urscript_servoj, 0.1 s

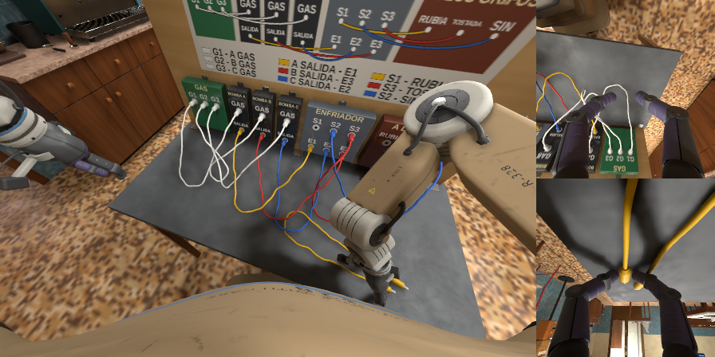R joints 90 2 -138 131 -69 -3 -120, 137 -307 16, -24 -49 -84, 90 -44 0, 18, tips 0 -18 146, 0 17 146. L joints 142 61 -123 130 -78 16 55, 340 363 241, 21 -4 -98, 17 99 0, 27, tips 0 22 146, 0 -22 146. Torso joints 527. Base. Head 0 54. Camera 92 2 566, 58 0 -81, 0 -100 0
servoj([1.5700, 0.0434, -2.4109, 2.2901, -1.2081, -0.0450, -2.1024]) # right
rq_move(219) # right
set_thumb([0.000, -0.018, 0.146]) # right
set_index([0.000, 0.017, 0.146]) # right
servoj([2.4814, 1.0705, -2.1534, 2.2615, -1.3635, 0.2759, 0.9620]) # left
rq_move(201) # left
set_thumb([0.000, 0.022, 0.146]) # left
set_index([0.000, -0.022, 0.146]) # left
set_torso([0.527])
set_base([0.000, 0.000, 0.0000])
set_head([-0.0014, 0.9435])

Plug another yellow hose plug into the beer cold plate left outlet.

servoj([1.5621, 0.0398, -2.4141, 2.2896, -1.2086, -0.0523, -2.0952]) # right
rq_move(255) # right
set_thumb([0.000, -0.014, 0.146]) # right
set_index([0.000, 0.012, 0.146]) # right
servoj([2.4815, 1.0703, -2.1533, 2.2606, -1.3638, 0.2763, 0.9615]) # left
rq_move(200) # left
set_base([0.000, 0.000, -0.0001])
set_head([-0.0024, 0.9422])
